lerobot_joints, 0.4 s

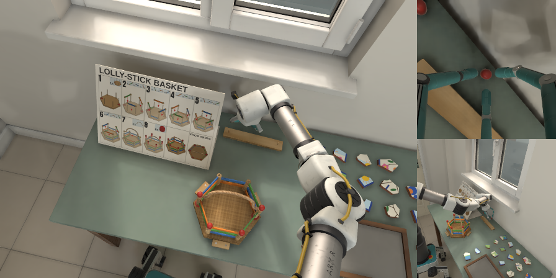R joints 64 17 -78 54 -132 57 -76, 750 -59 34, 45 0 -89, 45 -87 23, 32, tips 0 -22 200, 19 11 200, -20 11 199. Torso joints 413. Base. Camera 115 -75 972, 46 12 -88, 36 -93 6
{"j1.pos": 63.6, "j2.pos": 17.0, "j3.pos": -78.2, "j4.pos": 53.7, "j5.pos": -132.3, "j6.pos": 57.0, "j7.pos": -75.8, "grip.pos": 18, "thumb_x.pos": 0.0, "thumb_y.pos": -22.2, "thumb_z.pos": 199.6, "index_x.pos": 19.1, "index_y.pos": 10.9, "index_z.pos": 199.7, "middle_x.pos": -19.6, "middle_y.pos": 11.0, "middle_z.pos": 199.4, "t1.pos": 412.9, "forward.pos": 0.0, "left.pos": 0.0, "turn_left.pos": 0.0}

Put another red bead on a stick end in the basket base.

{"j1.pos": 62.5, "j2.pos": 14.7, "j3.pos": -77.7, "j4.pos": 47.9, "j5.pos": -132.0, "j6.pos": 53.4, "j7.pos": -78.4, "grip.pos": 8, "thumb_x.pos": 0.0, "thumb_y.pos": -13.3, "thumb_z.pos": 199.6, "index_x.pos": 10.3, "index_y.pos": 5.7, "index_z.pos": 199.7, "middle_x.pos": -12.6, "middle_y.pos": 7.4, "middle_z.pos": 199.4, "t1.pos": 412.8, "forward.pos": 0.0, "left.pos": 0.1, "turn_left.pos": 0.0}
